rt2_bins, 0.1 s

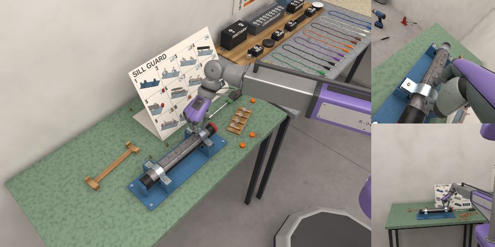R 677 275 105, -5 -5 -100, 6 100 -5, 2, tips 15 31 122, 15 64 123, 7 33 70, -8 28 64, -17 31 56. Base. Camera 250 814 929, 45 -48 -75, -75 -66 -2

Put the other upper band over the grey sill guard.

0 129 128 128 131 131 128 255 128 128 128 128 128 128 128 128 128 128 128 128 128 128 128 128 128 128
